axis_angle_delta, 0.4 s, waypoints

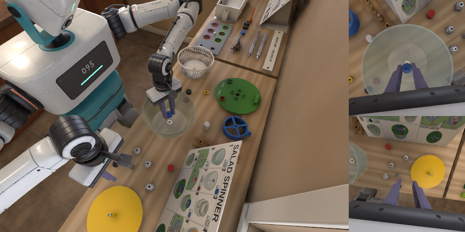R 370 -201 203, 0 0 -100, 6 -100 0, 36. L 368 112 92, 13 -6 -99, -42 -91 0, 30. Base. Camera 594 -219 745, -26 44 -86, 87 49 -1

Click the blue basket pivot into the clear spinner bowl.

right position: 0.0 0.0 0.0
left position: 0.1 0.0 -4.1; rotation: -0.07 -0.98 -0.19 0.1; gripper: 2.0
base: 0.0 0.0 0.0
